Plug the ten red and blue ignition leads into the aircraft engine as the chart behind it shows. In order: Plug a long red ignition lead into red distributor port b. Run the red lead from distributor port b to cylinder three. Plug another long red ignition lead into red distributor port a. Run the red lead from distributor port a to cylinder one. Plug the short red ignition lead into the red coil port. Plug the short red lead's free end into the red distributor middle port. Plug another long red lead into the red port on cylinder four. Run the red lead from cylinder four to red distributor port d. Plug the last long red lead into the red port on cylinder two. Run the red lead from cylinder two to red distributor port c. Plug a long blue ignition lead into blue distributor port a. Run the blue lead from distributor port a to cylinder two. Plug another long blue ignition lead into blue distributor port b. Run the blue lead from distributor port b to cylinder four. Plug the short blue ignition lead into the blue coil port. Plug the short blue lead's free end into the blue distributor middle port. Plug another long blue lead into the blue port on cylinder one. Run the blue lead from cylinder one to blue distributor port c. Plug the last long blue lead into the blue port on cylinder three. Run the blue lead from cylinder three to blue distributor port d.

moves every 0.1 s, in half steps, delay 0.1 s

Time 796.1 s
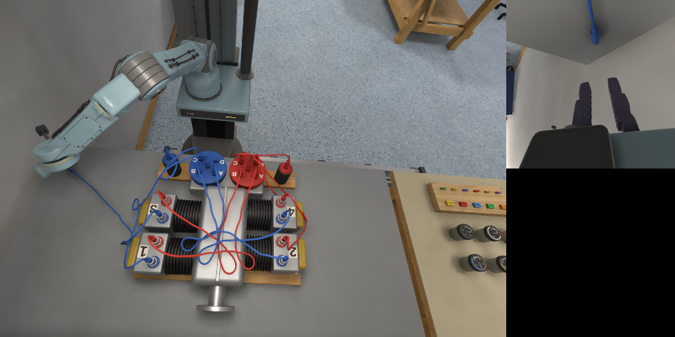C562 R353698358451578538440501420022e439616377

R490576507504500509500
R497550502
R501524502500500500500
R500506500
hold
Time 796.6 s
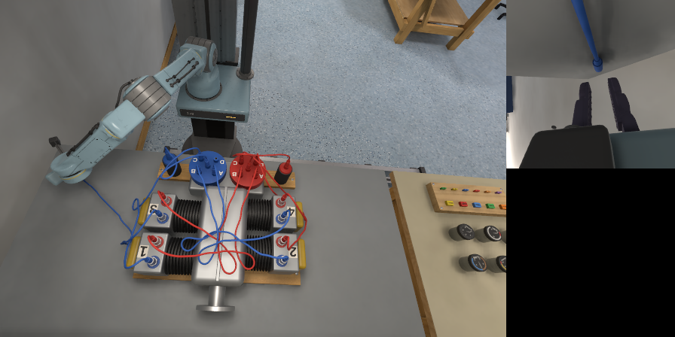C562 R351712359447574541439500421022e438630371

hold
R487512506509502511500
R478524510515504519500
R480532506513504516500
R487526506507502510500
R492522505
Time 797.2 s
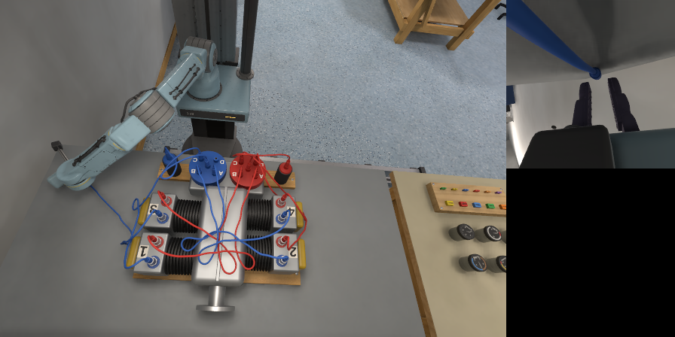C562 R347717360441565548437500422022e439639367

R497522499
R498514501
hold
hold
R500504500502500499479
hold
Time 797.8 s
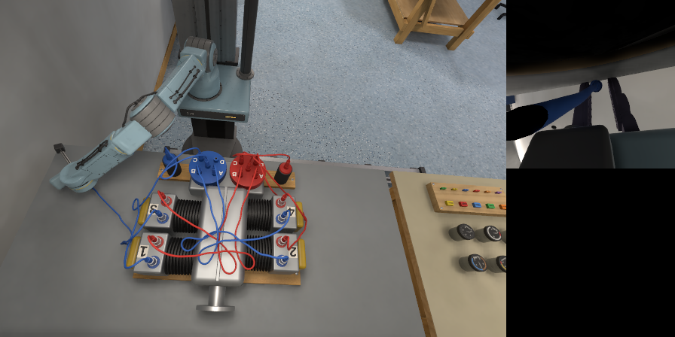C562 R346720361440564548437499422022e439644367

hold
hold
hold
hold
R500484500
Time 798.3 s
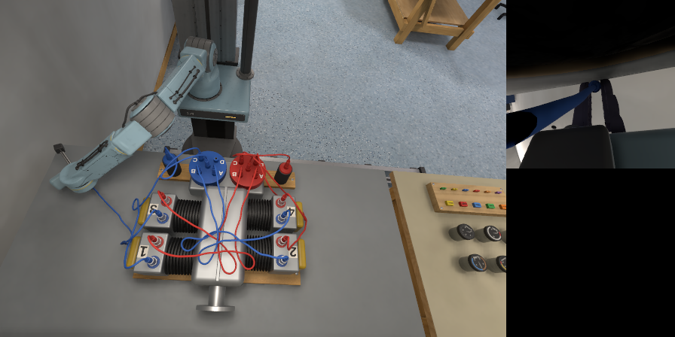C562 R346720361440564548437500422013e439644367

R501448502
R505416504496502501500
R513408506492506498500
R522406507485510495500e519416526
R532404513477514494500
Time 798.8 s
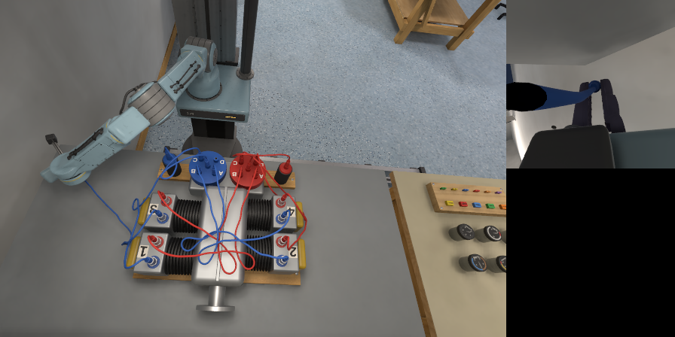C562 R348705361441566547436498423013e441632369

R539404515474516493500
R539408515474518493500
R540406514473518491500
R541406516471518492500
R540408514471518492500e525420560
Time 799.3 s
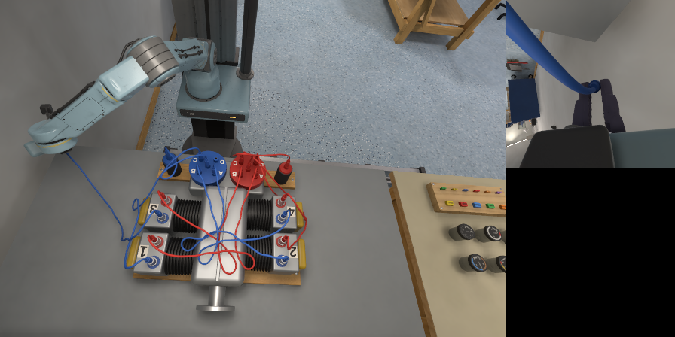C562 R357679365452579538425485435013e447605382

R544406512471518492500
R551408512471518492500
R555416512471518492500
R563424512470518491500
R572428508470518491500
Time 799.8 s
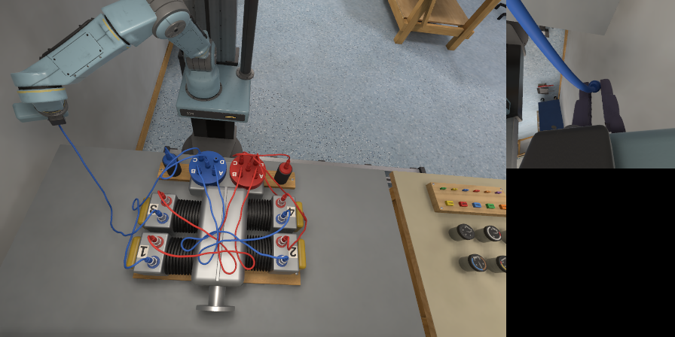C562 R370655368463590521414475454013e454584401

R581436507471518492500
R589446504471520492500e544454586
R596456504470518491500e540458591
R599468502473518491500e527460600
R603478500474516493500e503464610
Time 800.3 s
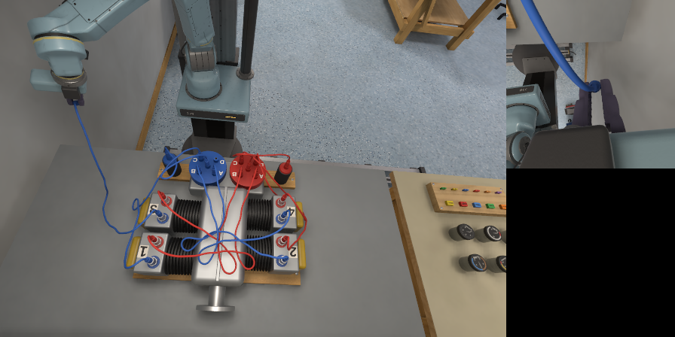C562 R393638370472596500407473477013e465570425

R603488497474516493500e485470612
R605494496477514494500
R608498494477514494500
R608500497477514494500
R605500496477514494500
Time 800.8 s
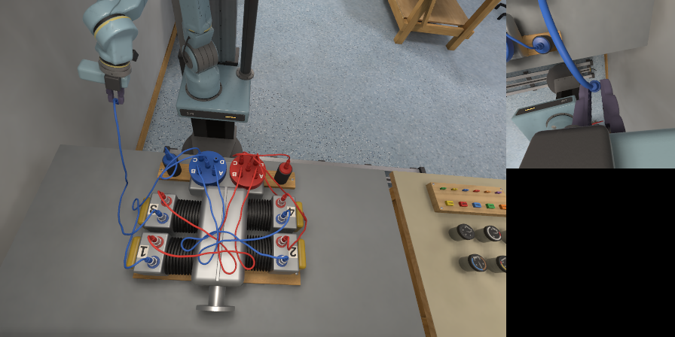C562 R421635370476595481403475497012e459563454

R607500495477514494500
R608502494477514494500
R604506494478514493500
R606512491476516492500
R604522487476516492500
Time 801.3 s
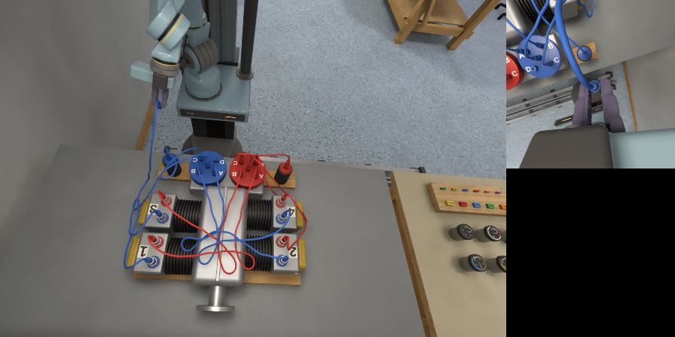C562 R450635369478591464403482514012e452563464

R600530485477514494500
R591542479477514494500
R578556473480512494500
R563570468482510495500
R551580464484510494500
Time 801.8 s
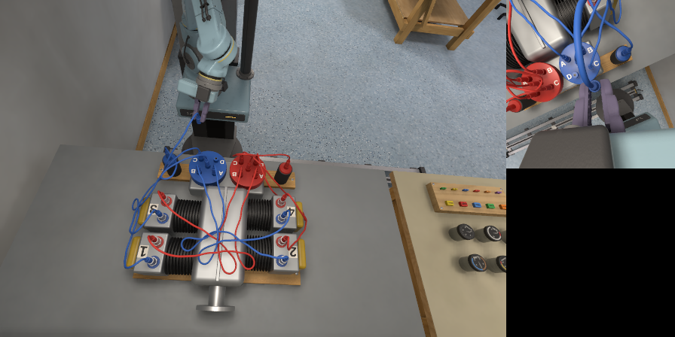C562 R475645365477583449405492530012e462562457

R538582466485508495500
R527582473489506498500e587524439
R520580480492504498500
R510568489
R501550497
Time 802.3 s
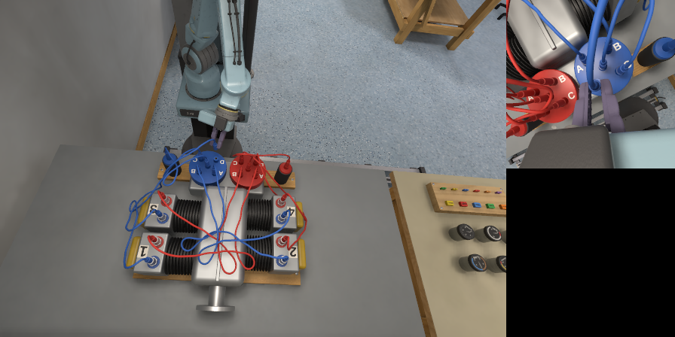C562 R486667357476577441407499536013e484567440

R498524501499502498500
hold
hold
R499498498
hold
